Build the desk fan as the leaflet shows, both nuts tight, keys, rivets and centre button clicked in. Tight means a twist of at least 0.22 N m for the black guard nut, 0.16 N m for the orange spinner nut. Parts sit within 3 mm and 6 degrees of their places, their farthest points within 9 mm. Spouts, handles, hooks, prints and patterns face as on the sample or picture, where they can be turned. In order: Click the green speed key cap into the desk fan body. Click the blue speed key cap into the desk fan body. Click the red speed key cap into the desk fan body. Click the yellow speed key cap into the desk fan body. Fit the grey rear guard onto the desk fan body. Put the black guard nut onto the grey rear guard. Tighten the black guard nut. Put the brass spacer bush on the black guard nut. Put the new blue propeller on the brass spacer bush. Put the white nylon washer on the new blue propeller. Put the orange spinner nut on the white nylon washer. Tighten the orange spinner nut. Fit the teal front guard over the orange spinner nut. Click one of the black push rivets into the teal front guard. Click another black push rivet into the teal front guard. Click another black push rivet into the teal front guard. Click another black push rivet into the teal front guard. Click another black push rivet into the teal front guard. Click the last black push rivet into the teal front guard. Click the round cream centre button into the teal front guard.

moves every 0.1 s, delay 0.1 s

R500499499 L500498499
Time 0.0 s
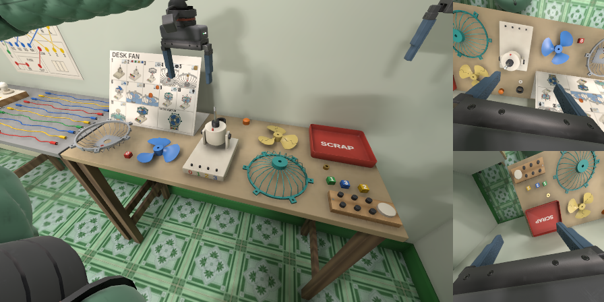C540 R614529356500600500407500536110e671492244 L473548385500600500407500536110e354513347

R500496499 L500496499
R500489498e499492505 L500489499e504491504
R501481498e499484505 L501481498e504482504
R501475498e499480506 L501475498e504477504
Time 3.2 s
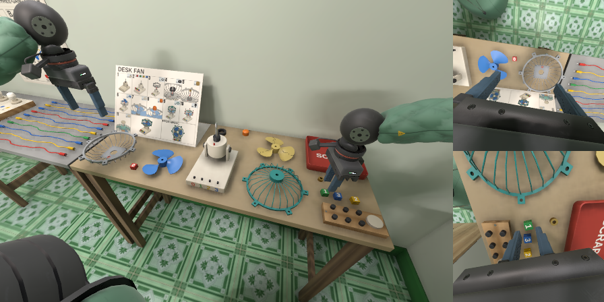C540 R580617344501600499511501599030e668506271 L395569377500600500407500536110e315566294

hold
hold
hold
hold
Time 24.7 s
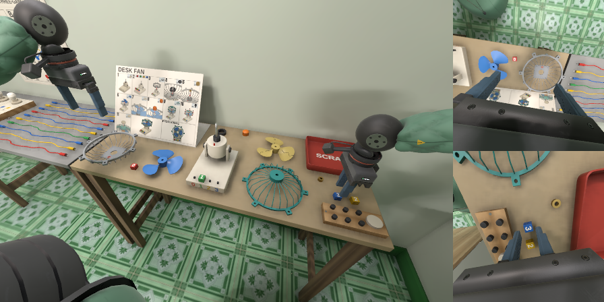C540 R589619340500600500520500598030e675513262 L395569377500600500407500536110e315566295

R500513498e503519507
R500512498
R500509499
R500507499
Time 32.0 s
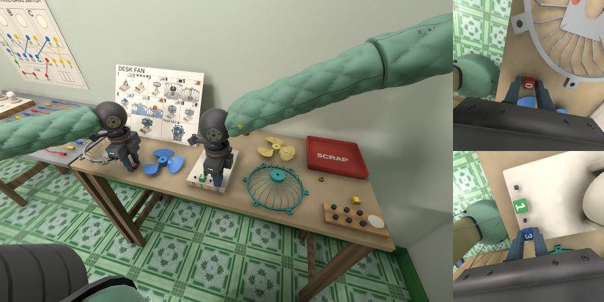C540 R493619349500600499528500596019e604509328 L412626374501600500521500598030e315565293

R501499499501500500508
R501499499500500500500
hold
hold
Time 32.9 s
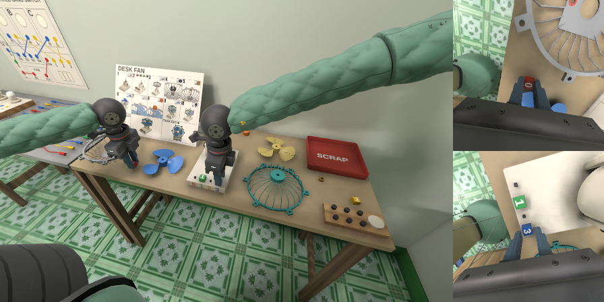C540 R495615349500600500528500596030e607507326 L413622373501600500521499598019e316564293

R556485493500497500500e547491472 L550473485499502501500
R562489491500497500500 L558478482499502500500
R564494491500497500500 L560485481500502499500
R563496491500497500500e551505463 L559490481500502499500e530467555
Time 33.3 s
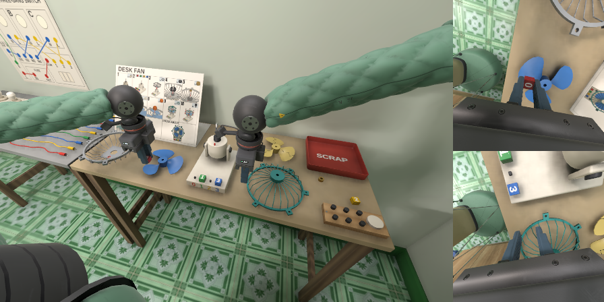C540 R517609346500600500524500597030e628503313 L433611367500600500523500597019e321555311

R565498491500497499500e550506460 L561493480500502499500e539462559
R565500491500497499500e547509458 L560496480500502500500
R566503491500497499500e546512455 L553502482499502500500
R563503492500497500500e542513455 L541505486499502499500
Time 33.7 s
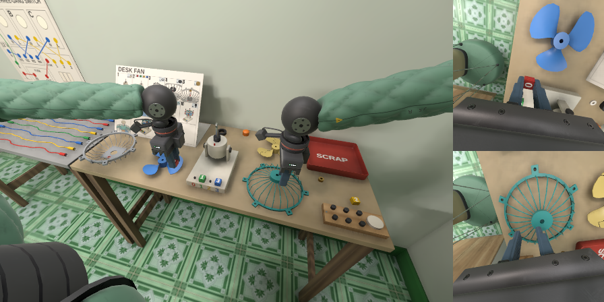C540 R545609343500600500519500598030e651505293 L459608359499600500526500597019e337539335

R564503491500497500500e540514452 L527507491
R562505491500497499500e536515453 L513507495
R563507491500497499500e533518452 L504504497
R562508492500498499500e529520454 L501500499
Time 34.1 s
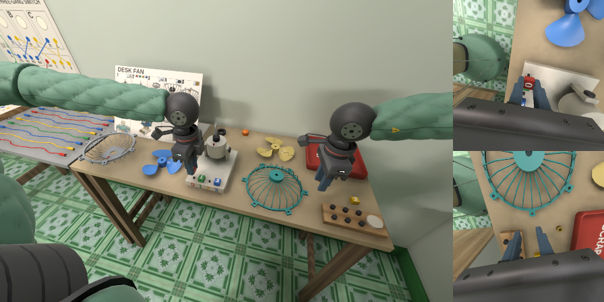C540 R572611339500600500515500599030e668511271 L471611355500600500528500596019e347534347

R554510493500498499500e523518461
R543511494500498500500e515515472 L501499499
R529510496
R515507497
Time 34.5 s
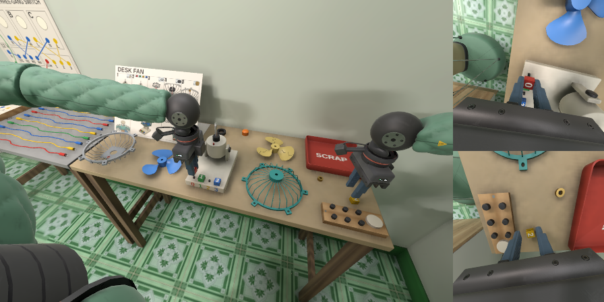C540 R596616337500600500511500599030e679518252 L471612355500600500528500596019e347534348

R505504498500500499500
hold
hold
hold
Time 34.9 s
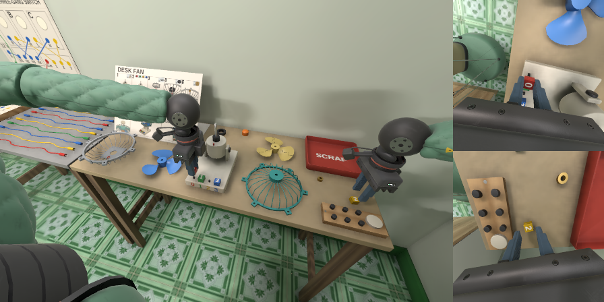C540 R600618336500600500511500599030e681520249 L472612355500600499528500596019e348534348

hold
hold
L500499499
L499499499
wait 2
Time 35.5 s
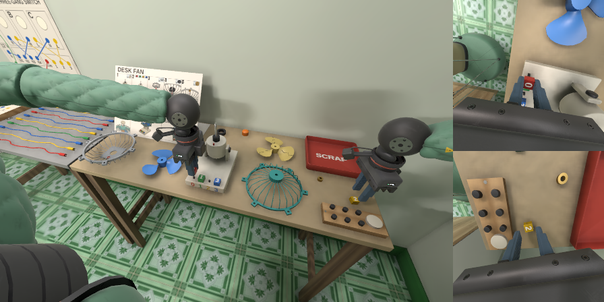C540 R600618336500600500511500599030e681520249 L471612355500600499528500596019e347534348

hold
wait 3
L500503499
L499508499
L499509499
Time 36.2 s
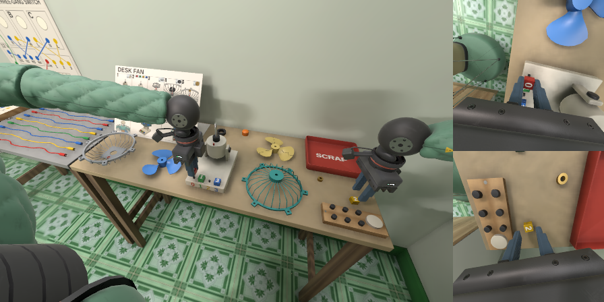C540 R600618336500600500511500599030e681520249 L471613355500600499528501596019e347534348

L500508499
L501506499
L500505499
L500504499
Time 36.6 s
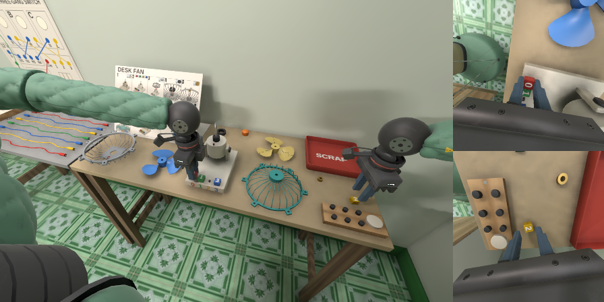C540 R600618336500600500511500599030e681520249 L471617355500600499528500596019e348536348

L500503499
hold
hold
hold
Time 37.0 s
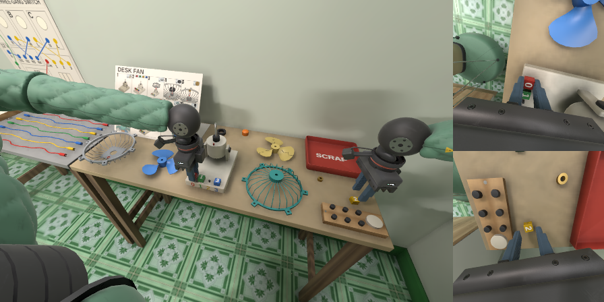C540 R600618336500600500511500599030e681520249 L471619355500600500528500596019e348537349

L500502498
L500505498
L500505498
L500506498
hold
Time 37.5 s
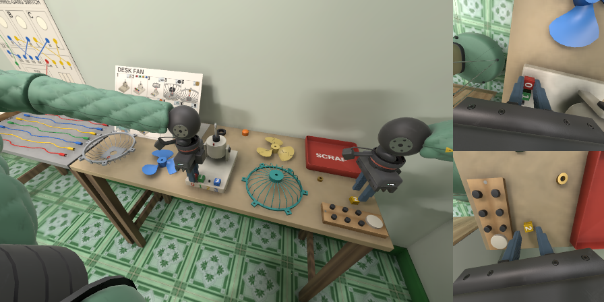C540 R600618336500600500511500599030e681520249 L471620355501600500528500596019e348537349

hold
R501503500
R501507499500501500500
R500511499500502500500
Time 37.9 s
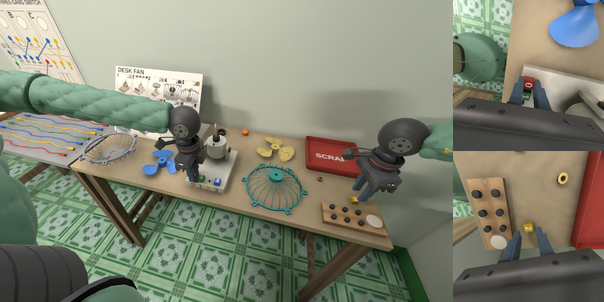C540 R600619336500600500511500599030e681520250 L471620356500600500527500596019e348537349

R500512499500502500500 L500506498
R500511499
R500509499
R500506499 L500502498
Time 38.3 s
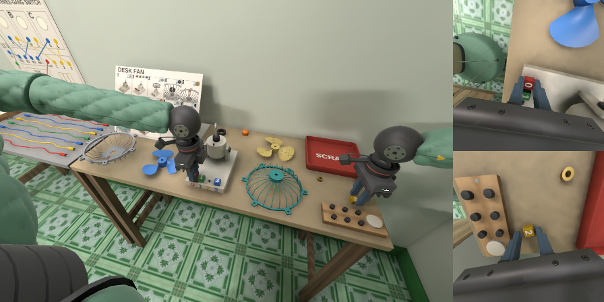C540 R600624336500600500513500599030e681523251 L471620356500600500527500596019e348537349

R500504499e501511504 L500499498
L500498498
R500499499
hold
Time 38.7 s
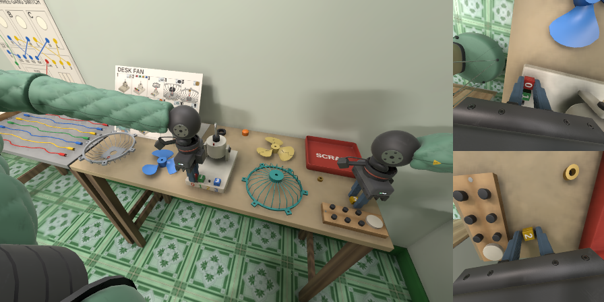C540 R600627336500600500513500599030e682526251 L471620355500600500527500596019e348537349

R500499499500500500470 L500498498500501500510
L500498498500501500508
hold
hold
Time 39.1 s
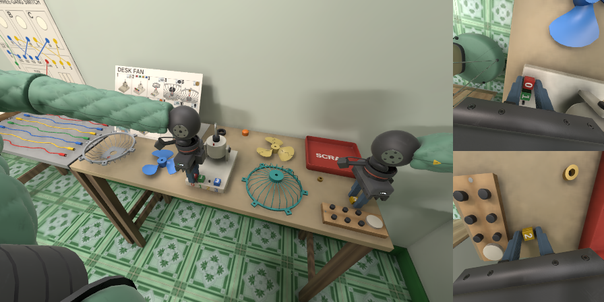C540 R600627336500600500513500599027e682526251 L471620355500600500528500596029e348537349

R500499499
hold
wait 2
R497490499 L500490500
R492480500 L497482502500499500493
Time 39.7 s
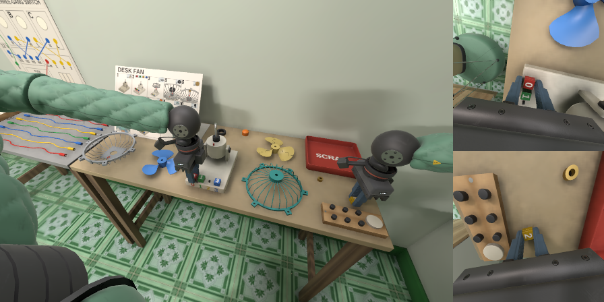C540 R600627336500600500513500599019e682526251 L471620355500600500528500596027e348537349

R478475502500501500500 L486483509
R461474504500502500500e484482531 L473487519e479505477
R448476506500502500500e477480543 L460490529e471511468
R441479507500502500500e472482549 L451490535e469517464
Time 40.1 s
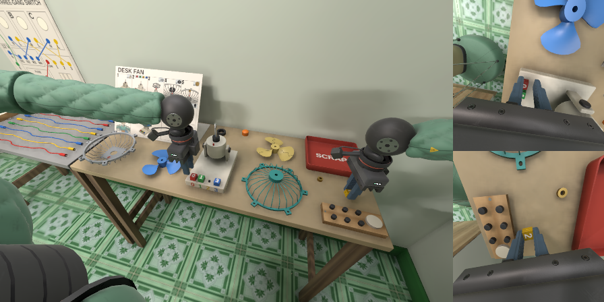C540 R590617337500600500515500599019e678520257 L465613360500600500527500596020e341538342

R439484507500502500500e468484552 L448491537e472519464
R440487507500502501500e465486551 L449492537501499501500e478518469
R441488507500502501500e463489550 L450493537e482516473
R442490506501502501500e460491549 L450493537e486513478
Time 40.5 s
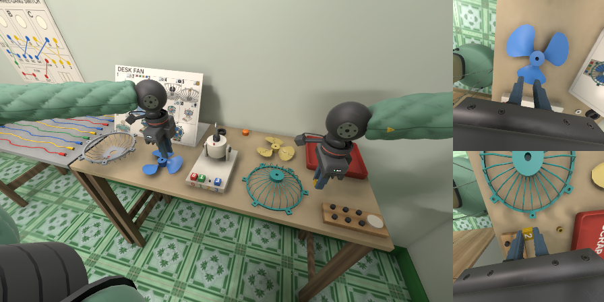C540 R564610341501600499518500598019e665511279 L443610376501600500527500596020e328546324

R439492506501502501500e456492549 L449494538
R439493507500502500500e453494548 L449495537500499500500
R440494507500503500500e451496546 L449495538
R440495507e450497542 L450496538
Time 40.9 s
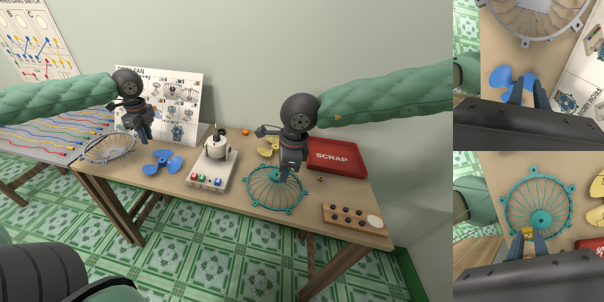C540 R538606344501600500521500598019e646506299 L421608393501600499526501597020e322553314

R439497506500502501500e447499541 L449497538501499501500
R439499506500503501500e446502538 L451498536
R441501507e445504535 L458500532
R444504506501502501500 L467503525
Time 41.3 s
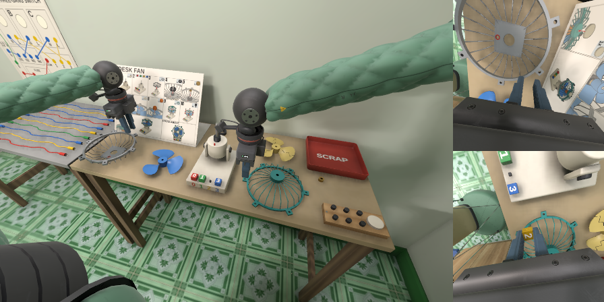C540 R511606348501600499525501597019e623504316 L398607410501600499525501597020e321555310

R451507505 L478504517
R461510503500501501500 L488504509
R476510502500501500500 L496501503
R490509500
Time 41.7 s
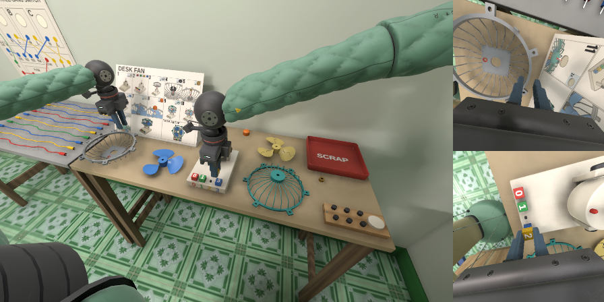C541 R489609350500600499527501596019e604506327 L388610418501600499525500597020e322555310

hold
R500500499501500501500
hold
hold
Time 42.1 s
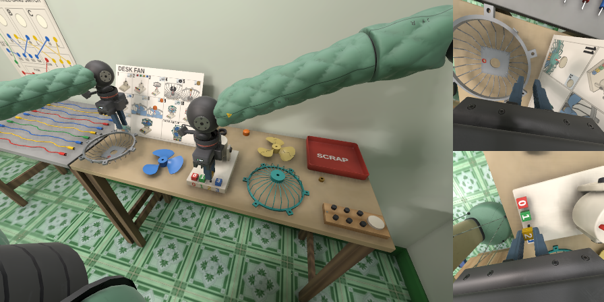C541 R486612351500600500528500596019e601508329 L388610419500600500525500597020e322555310

R501499499
R501499499
hold
hold
R501503499
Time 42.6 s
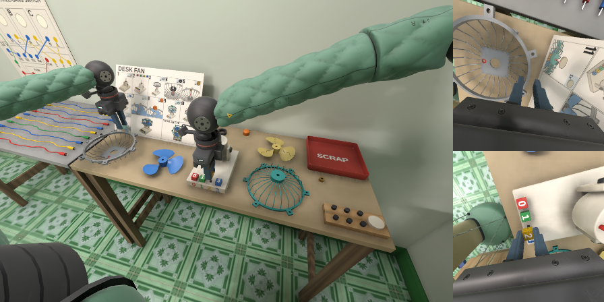C541 R486612351500600500528500596019e601508329 L388610419500600500525500597020e322555310

R501507500500499500500
R501509500
R501508499
R501507499
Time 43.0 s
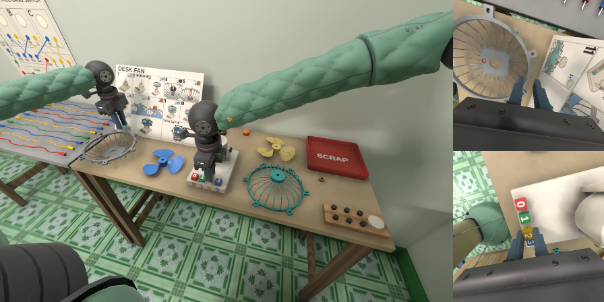C541 R486616351500600500527500596019e601510330 L388610419500600500525500597020e322555310

R500505499e494505504
R500504498
R500503498
R500504498
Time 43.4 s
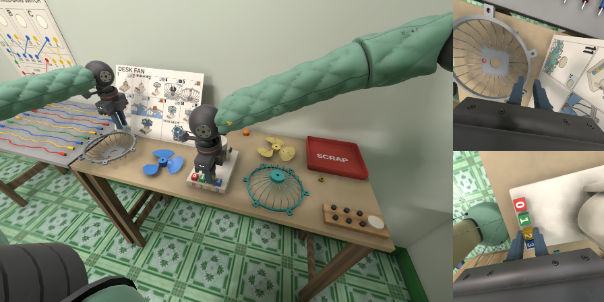C540 R486618351500600500527500596019e600510330 L388610419500600500525500597020e322555310

hold
hold
R501496499
R501491499
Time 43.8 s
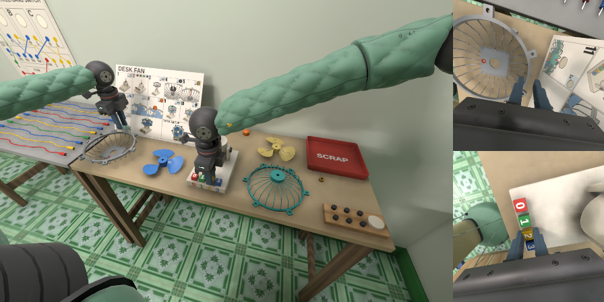C541 R486619351500600500527500596019e600511331 L388610419500600500525500597020e322555310

R501490499
R501492499
R500495499
hold
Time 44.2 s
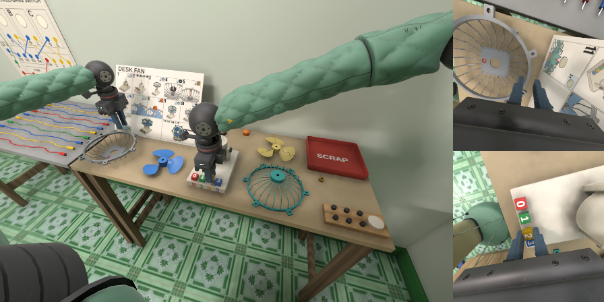C541 R486616351500600500527500596019e600510330 L388610419500600500525500597020e322555310

hold
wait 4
R501500499500501500500
R501502499
R500504499500501500500
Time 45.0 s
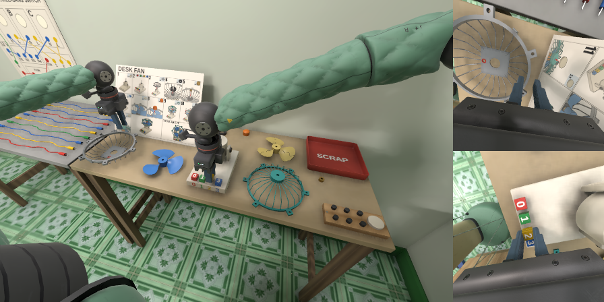C541 R486616351500600500528500596019e600510330 L388610419500600500525500597020e322555310

R500504498
R501504498
R501503499
hold
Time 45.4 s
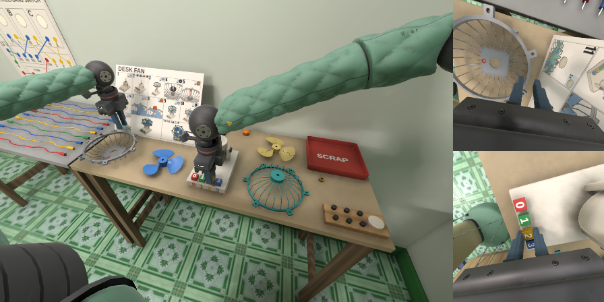C541 R486618351500600500528500596019e600511330 L388610419500600500525500597020e322555310

hold
hold
R501502499
R501505499
R501506499
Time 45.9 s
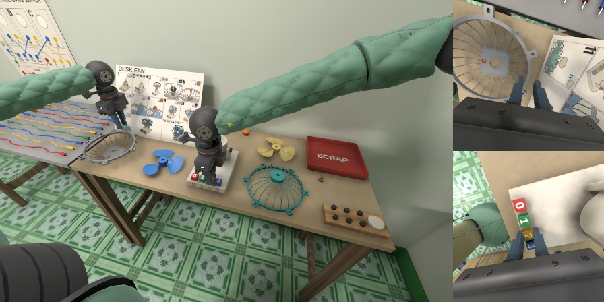C541 R486619351500600500528500596019e600512331 L388610419500600500525500597020e322555310

R501507499
hold
hold
R501503499
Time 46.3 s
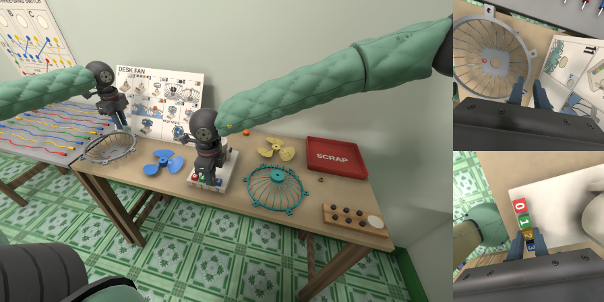C540 R486620351500600500528500596019e600512332 L388610419500600500525500597020e322555311

R501500499500500500510
R501499499500500500508
hold
hold
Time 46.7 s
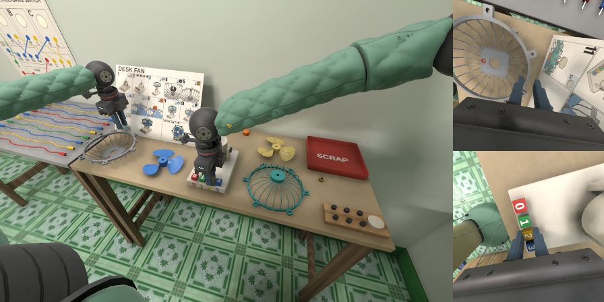C541 R486620351500600499529500596025e600512331 L388610419500600500525500597020e322555311

R501496498
R501488498
R500479499500498500515
R501466499500492498500e497485495
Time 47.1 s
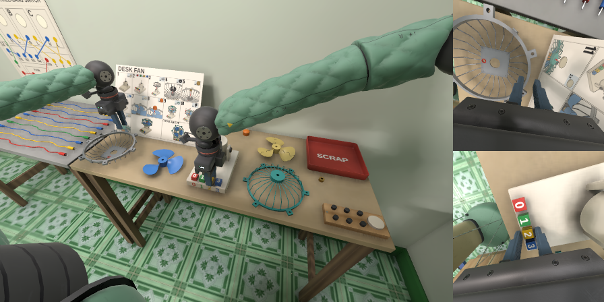C541 R487618351500600500529500596027e600511330 L388610419500600500525500597020e322555310

R502456499500485496500
R501449499500480495500
R503449500499478494500
R506452506500477494500
